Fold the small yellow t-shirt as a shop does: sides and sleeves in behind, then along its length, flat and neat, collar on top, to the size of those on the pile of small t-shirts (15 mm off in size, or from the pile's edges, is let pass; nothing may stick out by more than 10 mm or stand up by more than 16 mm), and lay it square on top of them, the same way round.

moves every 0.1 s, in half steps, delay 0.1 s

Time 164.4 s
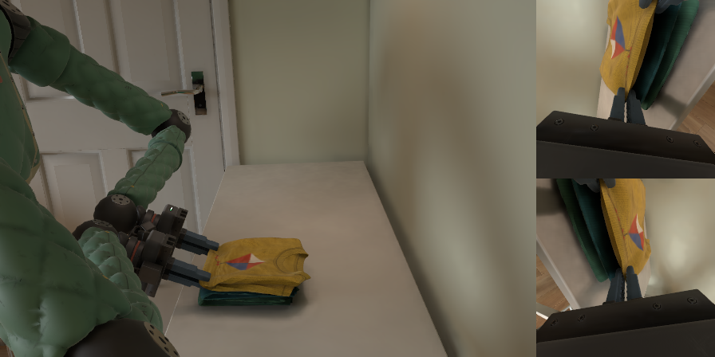C520 R466627459591540499540409499006e459584344 L467627490591541499459591500006e422590614

hold
hold
hold
R498496501500500500510 L500496500500500500510
R498494501500500500508 L500494500500500500508
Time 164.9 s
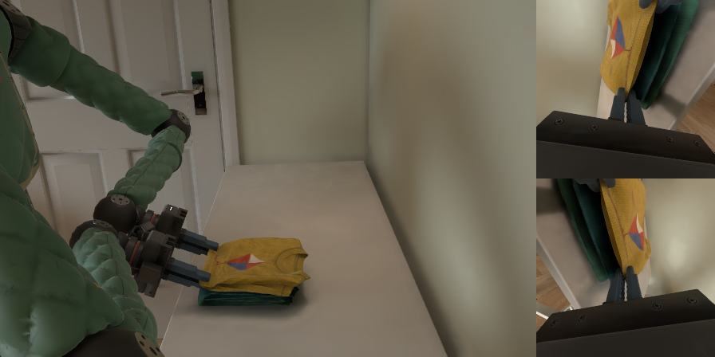C520 R466627459591541499541409499006e458585344 L467627490591541499459591500006e422590614

R500492500 L500492500
R500494500500500500506 L500492500500500500508
R502490499 L502492499
R502490499500500500513 L502492499500500500508
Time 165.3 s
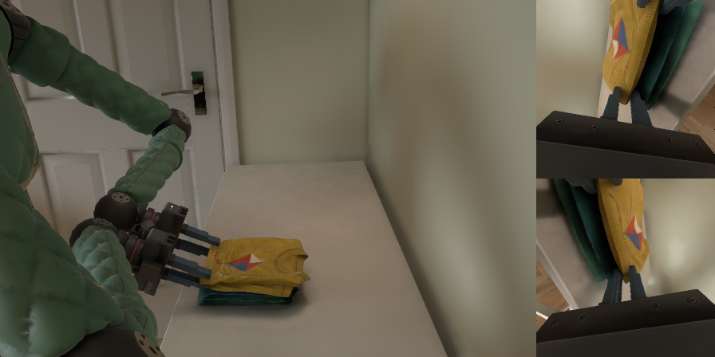C520 R467625459591540499540409499026e458585343 L467625490591541499459591500027e423589614

R500492500 L502492499
R501494502 L500492500
R498494501 L496494501
R494496500 L494496500
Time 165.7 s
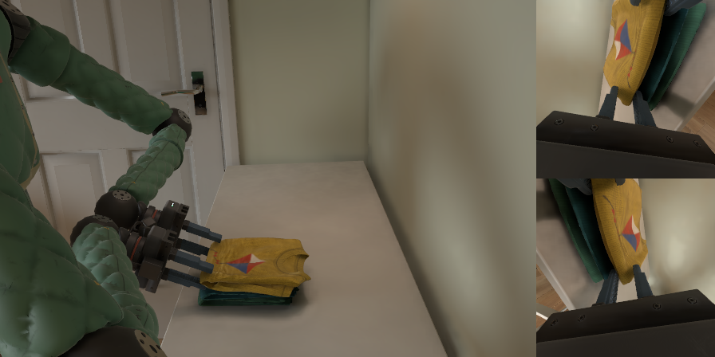C520 R467624459591541499541409499027e458584343 L468624490591541499459591500027e423589615

R488496502e493508498 L490496501
R484498501e484516495 L485496501
R482498502e477520495 L481498500
R481498500e477520493 L479498501
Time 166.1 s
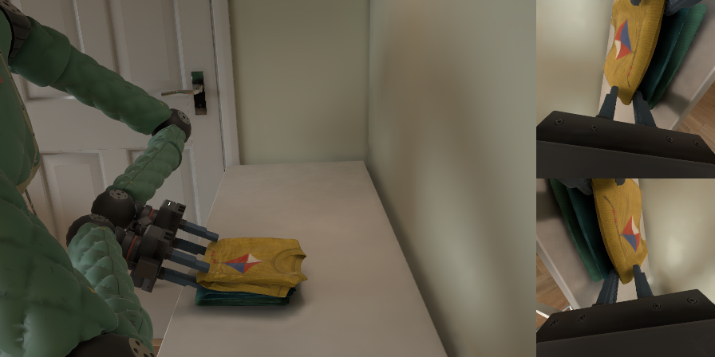C520 R464624459591541499541409499027e455588343 L464624490591541499459591500027e422590615

R479498501e477520495 L480498502
R477498501e475522496 L480498502
R478498503e475522496 L479498501
R480498502e475522496 L479498501
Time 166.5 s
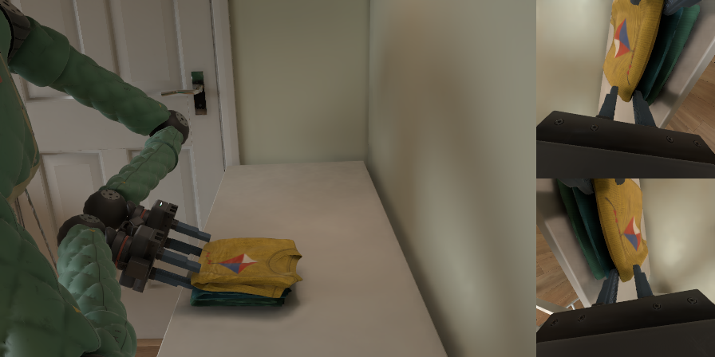C520 R460624459591541499541409499027e449593342 L461624490591541499459591500027e421591615

R482496502e477518495 L479498501
R484496501e477516495 L482496502
R485492501e479516494 L485492501
R487488500e481514494 L488488502
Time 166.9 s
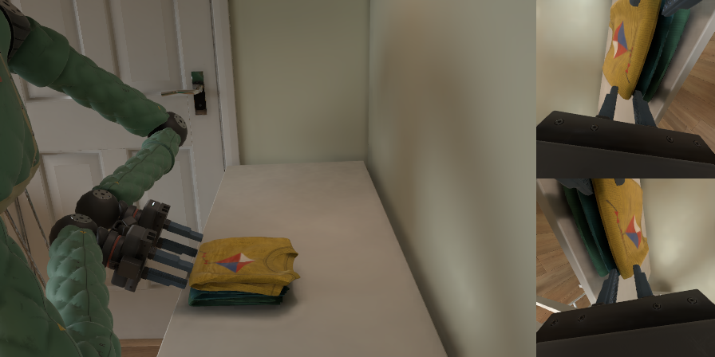C520 R456623460591541499541409499027e444597341 L457623490591541499459591500027e420592615

R487482500e482512496 L490482501
R487476500e480512496 L489476499
R490472501e473516494 L489472499
R492472501e470520493 L490472501
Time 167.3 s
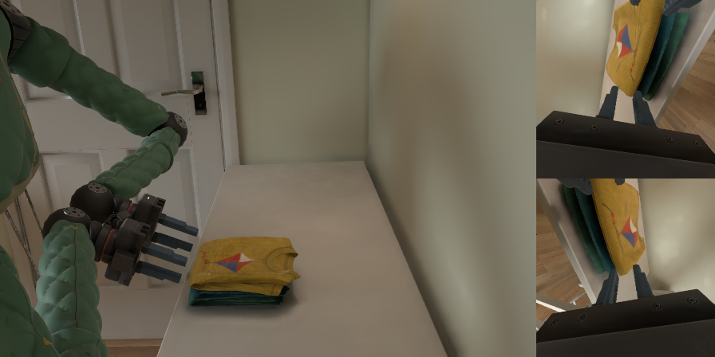C520 R454619460591541499541409499027e439601340 L455619490591541499459591500027e420591615

R494482500e480512496 L494482500
Re495502497
R498496501
L498498501
R498498501500500500510 L498498501500500500509
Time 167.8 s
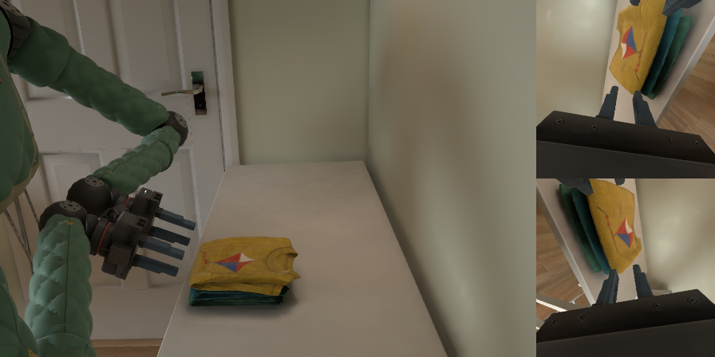C520 R454617460591541499541409499027e436602340 L455617490591541499459591500027e420591615

R503502501499500511500e484508495 L500500500501500508500
R505504503498500520519e470516493 L504504499500500519519
R504506501499500523500 L505506496499500523500
R506508500499500523509 L505508496500500525509
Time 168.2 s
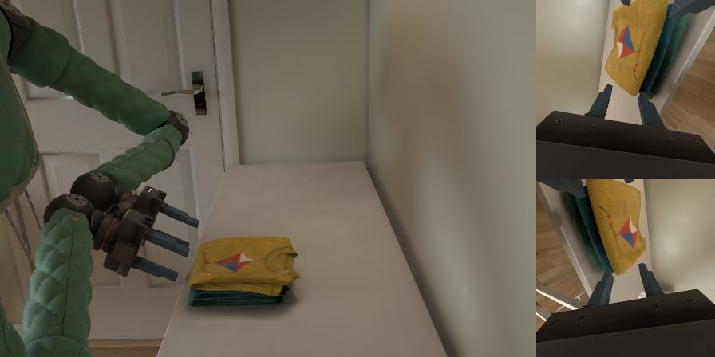C520 R455618460584554499554416500054e432605339 L456618490585553499447585500055e421590615

R508508499497502524500 L506508498498502526500e512484504
R507508502498502526510 L506508498498502526509
R505508503500502525500 L506508500499500523500
R504510501499500523500 L504508501499500523500
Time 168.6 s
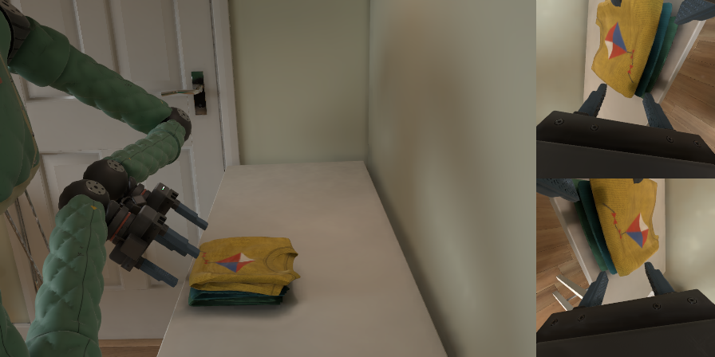C520 R457621460573568498568427500065e433605339 L458621489573568498432573500064e423588615

R504512499499500515500 L504510499499502517500
R504512501499500509503 L504514499499500509504
R504514501500500506500 L504516501499500504500
R504516501 L503516501501500504500
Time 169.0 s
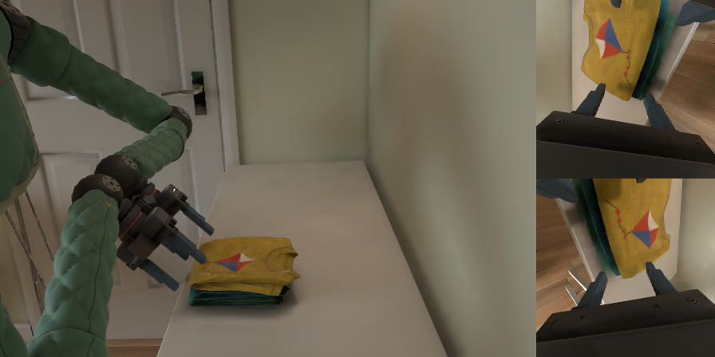C520 R458624460568573497573432500068e433604339 L459624489568573498427568500068e423588616

R504514499501500504500 L503514501501500504500
R504512501500500506504 L504514499500500506504
R504510501500500506500 L504510501500500506500
R504506501 L504506501499500504500
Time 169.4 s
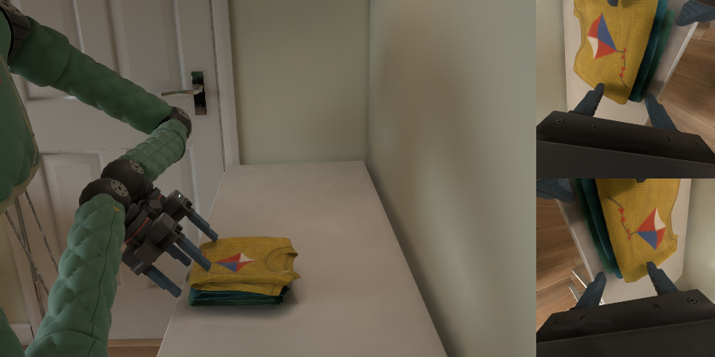C520 R460627460565576498576435500072e432604338 L460627489565576498424565500072e423588615

R504502499501500502500 L504500501
R504498501 L504498501
R504498501 L506496500
R506498500 L506498500
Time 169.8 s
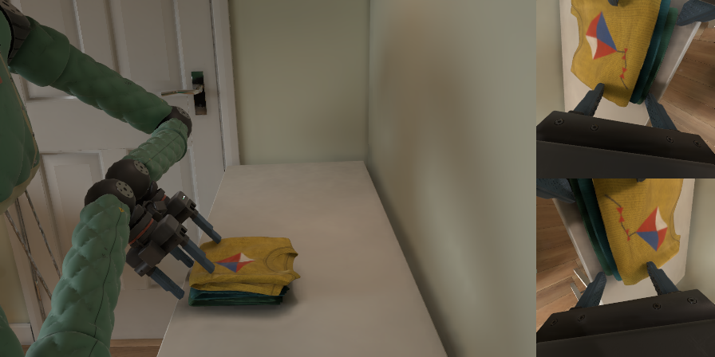C520 R461627460564577498577436500072e432604337 L461627489565576498424565500072e424588616

R506498500 L506498500e508490499
R506496500 L506498500
R506496500 L506498500
R506498500 L506498500
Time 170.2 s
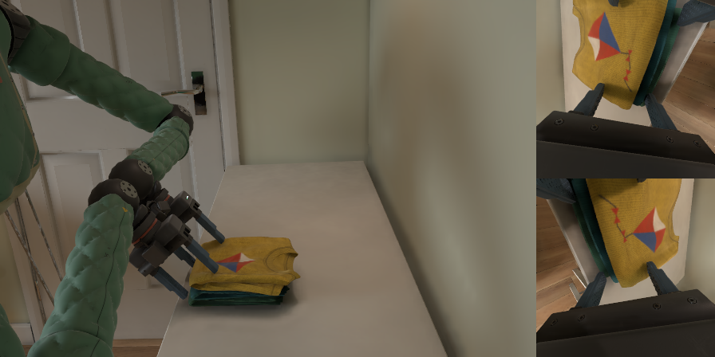C520 R463627460564577498577436500072e433603337 L463628489564576498424565500072e425586615

R506498500 L506496500
R506498500 L506496500
R506498500 L506498500
R506498500 L506498500
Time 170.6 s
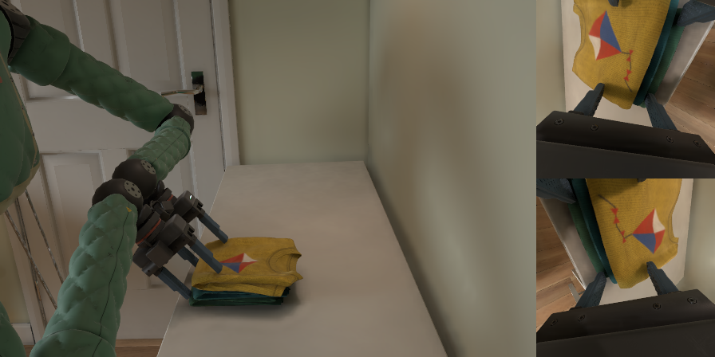C520 R465627460564577498577436500072e433602337 L465627489565576498424565500072e425586615

R508498499 L508498499
R508498499 L508498499
R509498501 L509498501
R509498501 L509498501
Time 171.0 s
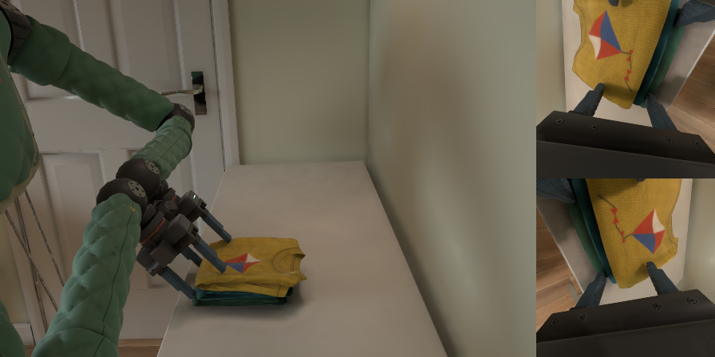C520 R467627459564577498577436500072e434602337 L467627489564577498423564500072e426585615

R509500501 L509500501
R508500499 L508500499
R510500499 L510500499
R510500499e511492501 L511498501
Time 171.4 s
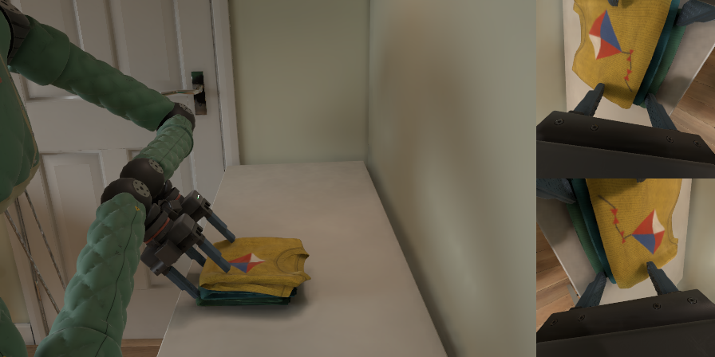C520 R469627459564577498577436500072e434601336 L469627489564577498423564500072e426585615

R506500500
L503500501
L500500500
R500498500
R500498500499500498503 L498500501500500500503
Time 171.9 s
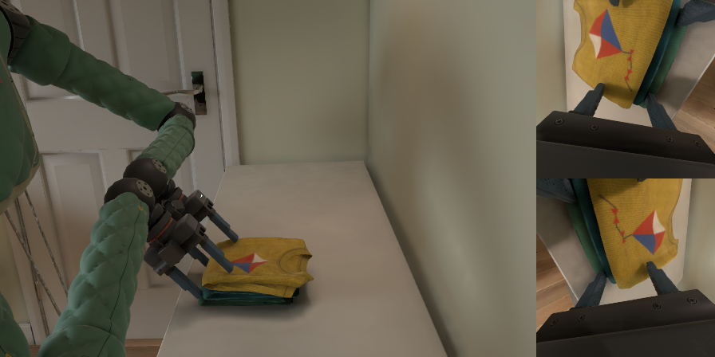C520 R469627459564577498577436500072e435600336 L470627489564577498423564500072e427585615

R496498501499500503500 L496500499501500504503
R492500501499500509503 L492498501501500508504
R490500501499500511500 L489500499499500511500
R490496501501500510500 L487498500499500511503
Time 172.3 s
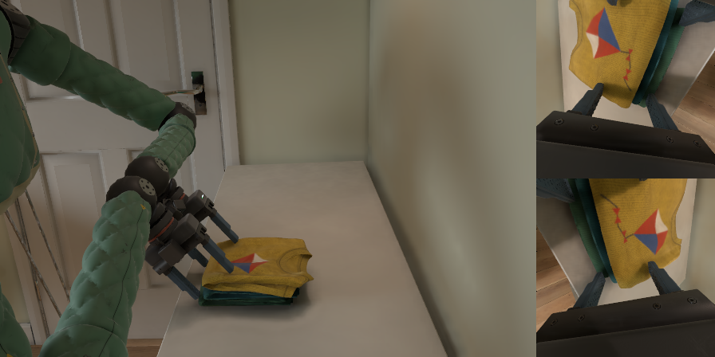C520 R469628459560580498580440500076e436601337 L469627489560580498420560500076e427585615

R490496501501500510500 L489496499499500511500
R494496500499500511500 L494496500501500510500
R496500501501500508500 L498500501501500508500
R498504501499500504500 L498504501
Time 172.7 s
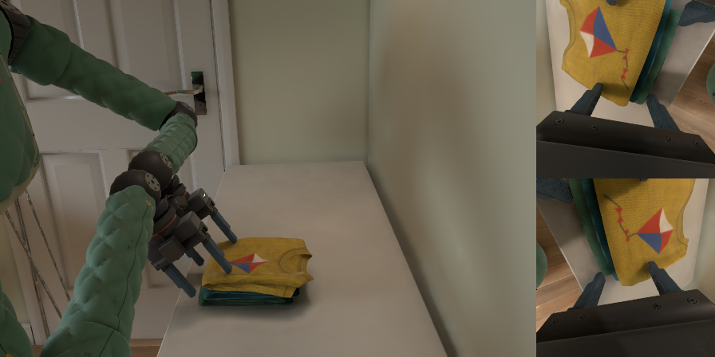C520 R467628459553584498584447500076e436600337 L468628489554584498416554500078e428584615

R500506500 L498506501
R501506502501500502497 L498508501501500502496
R498508501 L500508500
R498510501501500502496 L500508500501500502495e503496501
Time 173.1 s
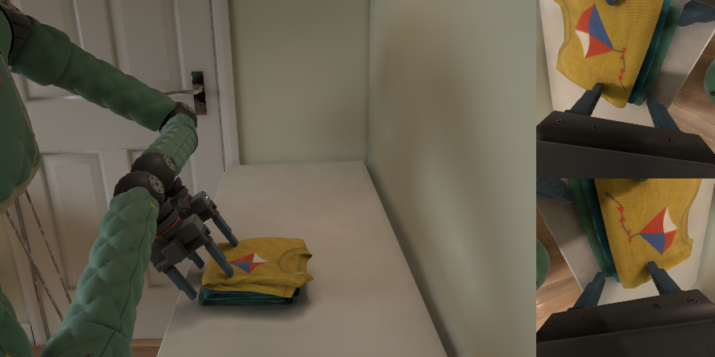C520 R468630459552585498585448500073e435601337 L468630489553585498415553500074e428585614

R500508500499500503500 L500506500e503494501
R500504500499500503500 L500504500e501498502
L498502501e499500503
R498500501499500498500 L496498501499500498500e499498503
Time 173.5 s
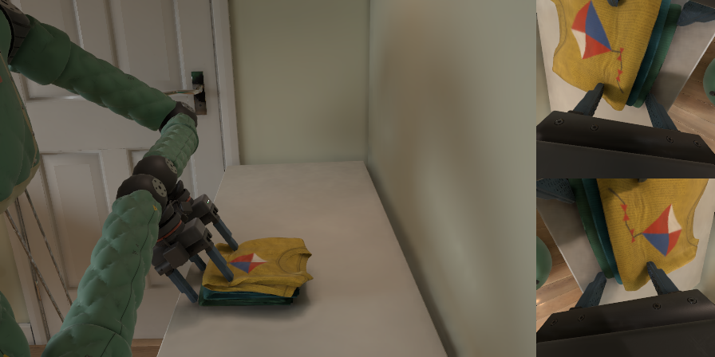C520 R468631459551586498586449500072e435601337 L468631489552585499415552500073e428584614

R498498501501500497497 L498498501499500498497e499498503
R496500501501500497500 L498498501499500498500
R496500501499500496500 L498498501499500498500
L496500501501500496500
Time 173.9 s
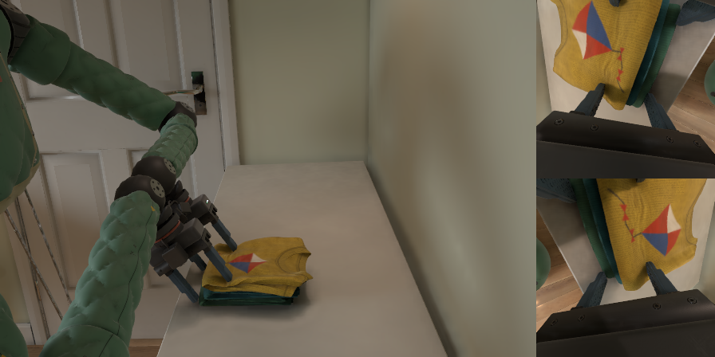C520 R468631459553585498585447500070e435601337 L468631489553585498415553500070e427584615

R498498501499500498500
R496498499501500497497 L496498501499500498497
R496498499501500496500 L496498501499500498500
L496498499499500496500
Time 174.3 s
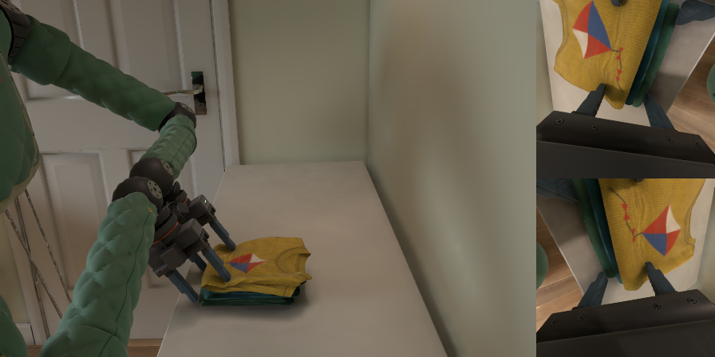C520 R467631459555584498584445500067e434601336 L468631489555583498417555500067e427585615

R496498501499500498500 L496498499
R494498502499500498500 L496498501501500497500
hold
hold
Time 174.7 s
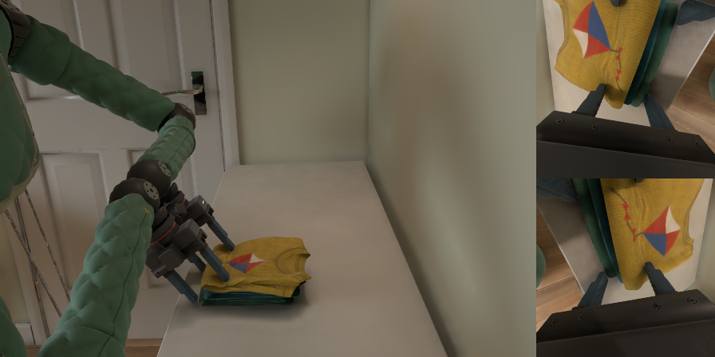C520 R467631459556583498583444500067e434601336 L467631489557582499418557500067e427585615

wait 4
R498498501499500498497 L496498501499500498497
R496498501 L496498499499500496500
R496498499501500496500 L496498499499500496500
R496498499
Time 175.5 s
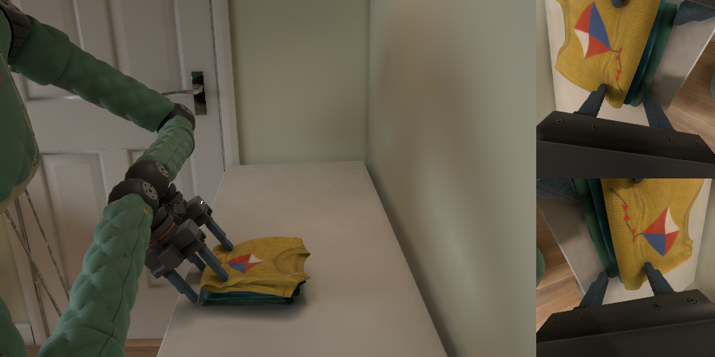C520 R467631459558582498582442500064e434601336 L467631489558581498419558500064e426586615

R496498501499500496500 L496498501501500496500
R496498501
R496498501501500497500 L496498501499500496500
R496498501501500496497 L496498501499500496497
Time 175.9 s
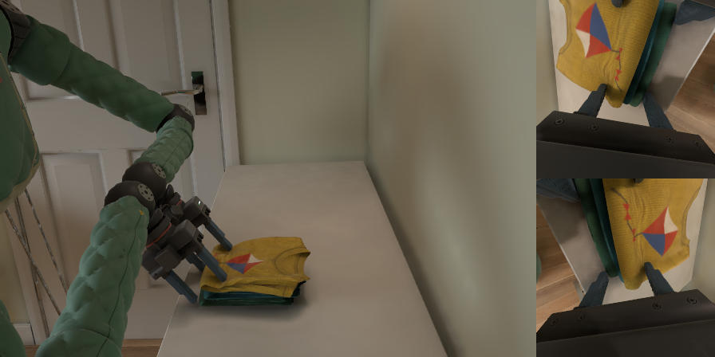C520 R466631459559580498580441500064e433601336 L467631489561579498421561500064e425586615

hold
R496498501499500498496 L496498499501500497496
R496498499499500496500 L496498499501500496500
hold
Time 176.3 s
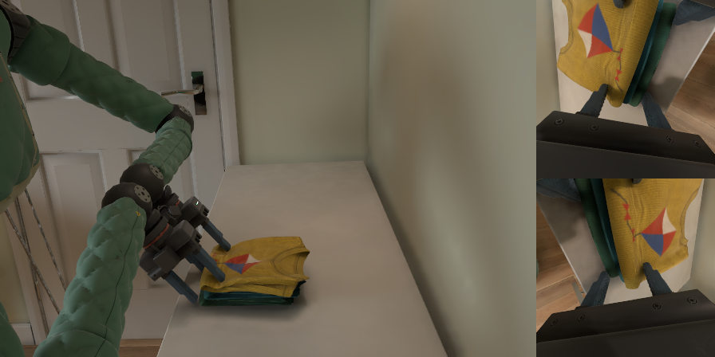C520 R466631459561579497579439500060e433602337 L466631489562578498422562500060e425587615

R496498501501500497500 L496498501499500496500
R496498501501500496500 L496498501
L494498502501500496500
R496498499499500496496 L496498499501500496497
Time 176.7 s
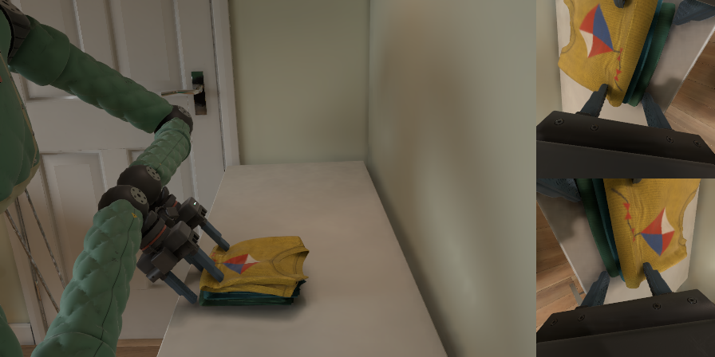C520 R465631459563577498578437500060e432602336 L466631489564576498424564500060e424587615

hold
R496498501501500497500 L496498501499500498500
hold
hold
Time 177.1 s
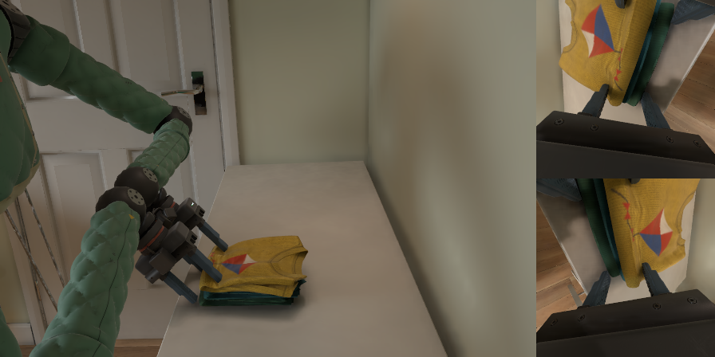C520 R465631459565576498576435500056e432602336 L465631489566575498425566500058e424587615

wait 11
R498498501499500498503
R498496501499500498504 L498496501501500497503
R496496501499500498500 L498494501
R496494501499500498500 L497494499499500498505
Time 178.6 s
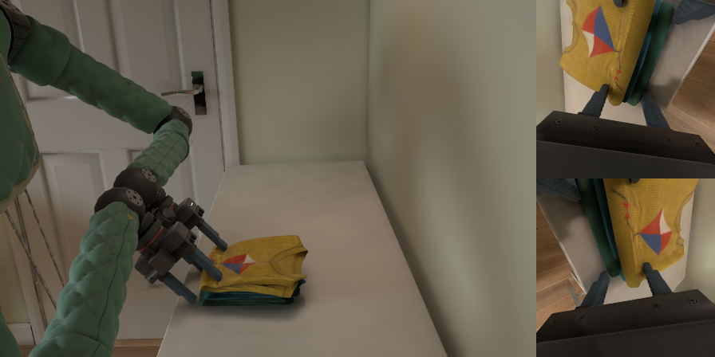C520 R465631460566575498575434500060e432602336 L465630489567575498425567500063e424587615

R496492499499500498500 L496492499
R496490499499500496503 L496492501499500498500
R496490501 L496492501
R496490501 L496490499
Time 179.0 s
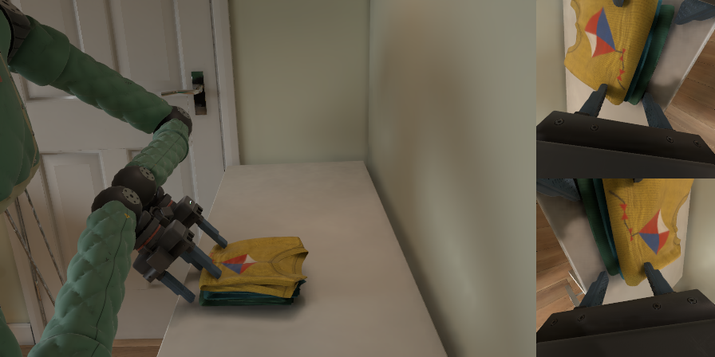C520 R465629459567574497574433500063e432603337 L465629489567574498426567500063e424587615

R496488501501500497500 L496488499499500498500
R496486499 L494486502
R494486500 L494484502
R494482500 L494482500
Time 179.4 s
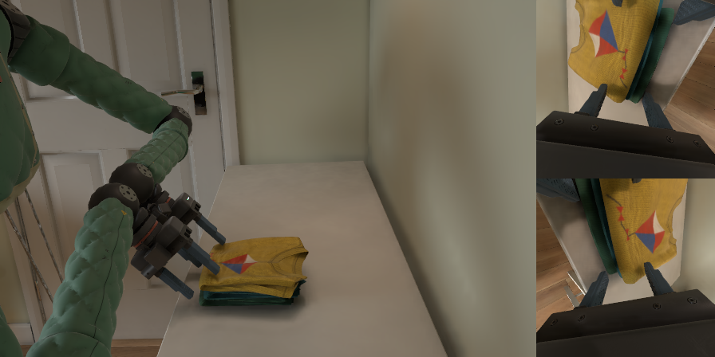C520 R464627459568573498574432500063e432603337 L464626489568573498427568500063e424587615

R492478501 L492480501
R492476501e515498508 L492476501e511490503
R491474503499500498500e515498508 L490474501501500497500e511488503
R492476501 L490476501
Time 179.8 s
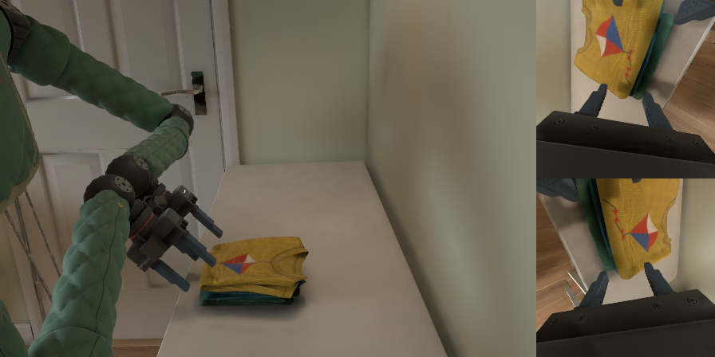C520 R463622460568573498573432500063e434602338 L463622489568573498427568500063e425586615

R492484501 L494482500
hold
R498498501
hold
hold
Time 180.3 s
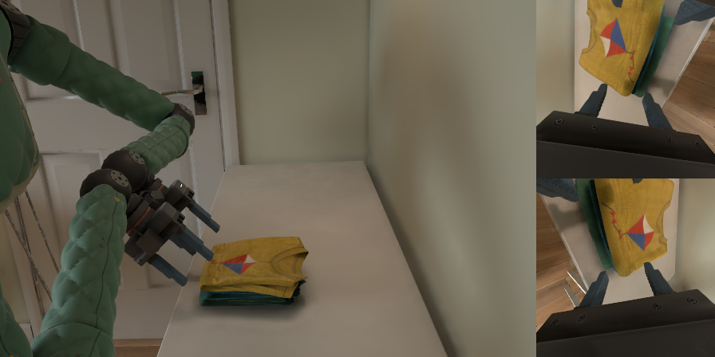C520 R462621460568573497573432500063e434602338 L462621489569573498427569500063e426586615

hold
R512492492501500508495 L513492506501502508496
R525486481501500515490 L527486512499502515491
R532484477501500516500 L534486514500500519500
R531486479500500519495 L533488517502500518495
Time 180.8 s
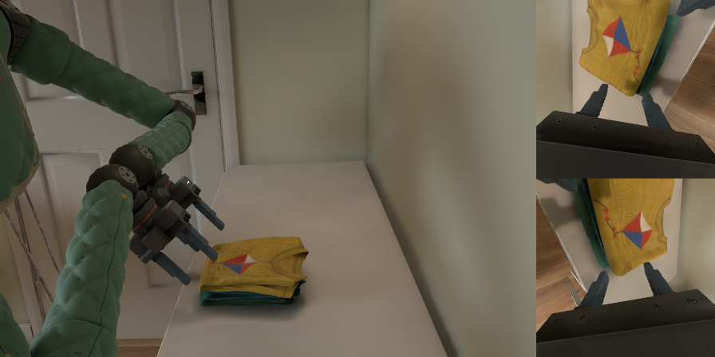C520 R467619456562579498579438500053e436598334 L467619491561579498421561500054e428581617

R531488479500500519500 L532488515500500519500
R530490482502502518495 L532490513500500519496
R528492482502502518500 L532492513501500516500
R528492482499500517496 L529492511501500516495
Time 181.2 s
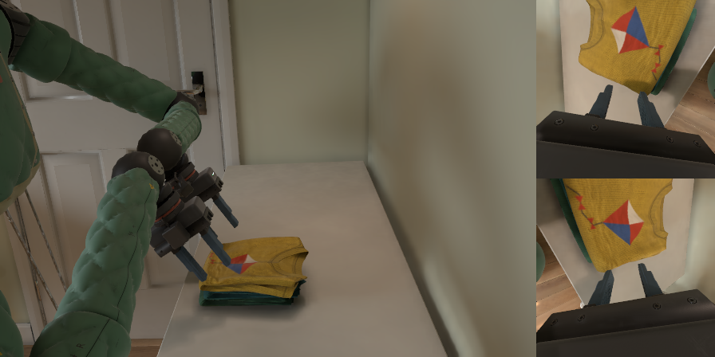C520 R473617452551586498586449499044e437593330 L474617494551586498414551501045e430576619

R530492484499500517500 L530494513500502519500e515474506
R528494484502500518495 L531496511500502519495e516474505
R527496485502500518500 L531496511500500519500
R527496485500500519495 L531496511500500519495
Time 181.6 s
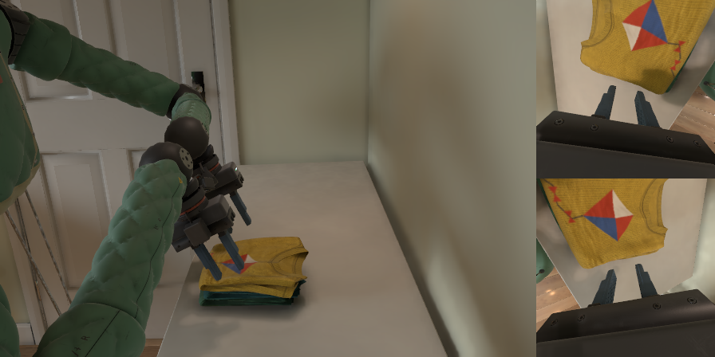C520 R480616448537593499593463499035e439588327 L482617496537593498407537502035e434571619

R528496489500500519500 L529496511502500518500
R528498489501500516500 L528498510501500516500
R530500488501502516500 L530500509499500517500
R528504491501500516500 L531504511499500517500
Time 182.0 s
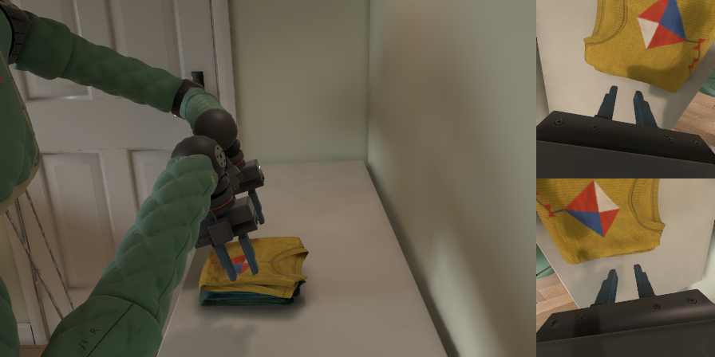C520 R486617445525597499597475498030e441586326 L488617498525597499403525502030e437569618

R530506490499500517500 L535506510501500516500
R532512489499500517500 L535512510501500516500
R531514492501500516500 L532516508501500516500
R527516493501500516500 L528518508501500516500
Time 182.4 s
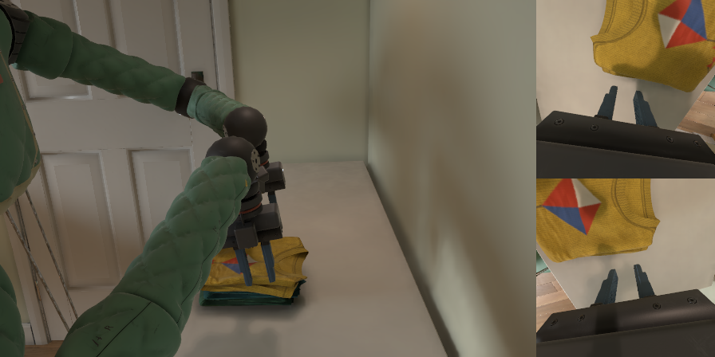C520 R493619443512599499599488498030e443584327 L496619500512599499401512502030e440568615

R517518494501500516500 L521516506499500517500
R509518497501500515500 L512518504499500515500
R504518499499500509500 L505518503501500508500
R500518500 L498518501
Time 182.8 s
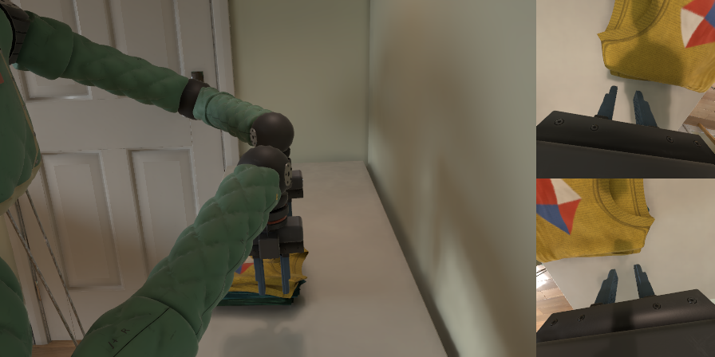C520 R497624442500600500600500498030e444585329 L501624501500600500400500502030e442569612

R499518503 L498518501500500500500
R497518503 L497518499
R497522505 L497520497
R497522505 L497522497
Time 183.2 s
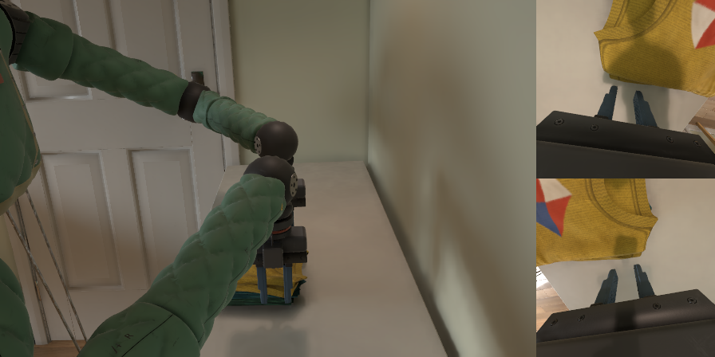C520 R497629442500600500600500498030e443587329 L500629500500600500400500502030e441571611

R499510504
R499500503 L499502503
hold
hold
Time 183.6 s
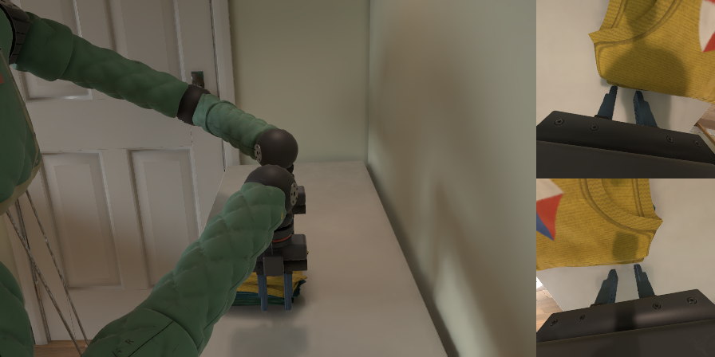C520 R497631442500600500600500498030e443588330 L501631500500600500400500502030e441572611

R499496504 L497496499
R498496507 L498496494
R499496509 L498496494
R499496509 L498496494
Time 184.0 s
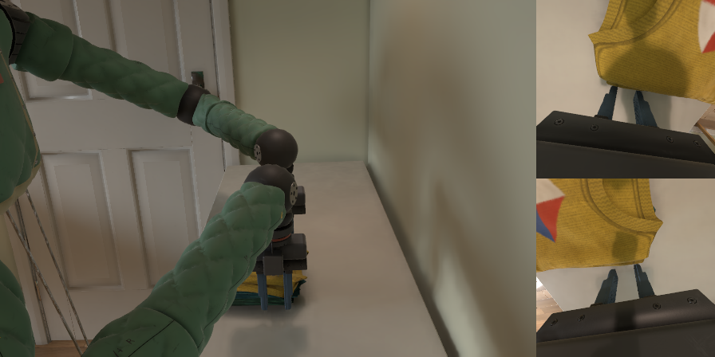C520 R497631443500600500600500498030e443588330 L500631499500600500400500502030e441572610

R499496509
R498496507 L497498497
R498496507 L499496496
R498496507 L498496494
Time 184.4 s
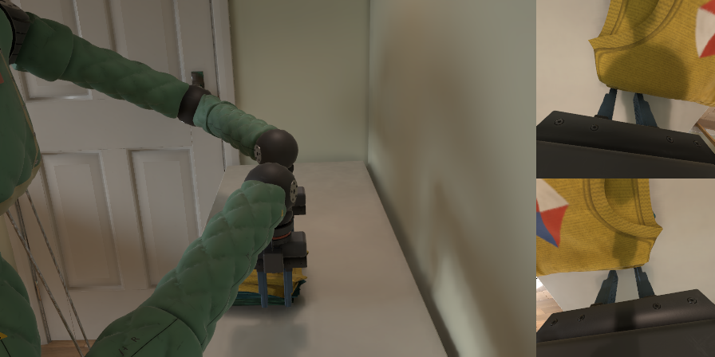C520 R497631445500600500600500498030e444589332 L500631498500600500400500502030e442572610

R498496507
R498496507 L497496497
R498494507 L497496497
R498494507 L499496496
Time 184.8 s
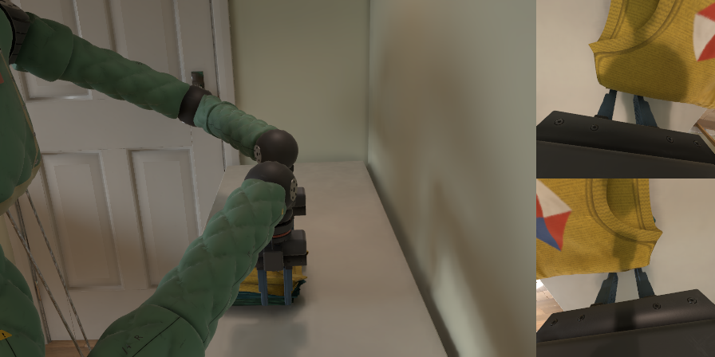C520 R498630446500600500600500498030e445589333 L500631497500600500400500502030e442572609

R498496507 L499496496
R498496507 L497494497
R498496507 L497494497
R497496505
